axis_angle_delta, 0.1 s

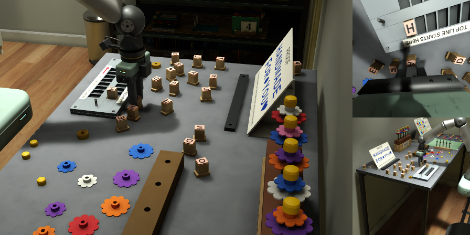R 534 93 37, 0 0 -100, 17 99 0, 23. Base. Camera 925 -948 668, -22 82 -53, 97 24 -3

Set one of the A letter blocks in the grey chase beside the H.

position: 0.0 0.0 0.4; rotation: 0.16 -0.97 -0.20 0.1; gripper: 0.0
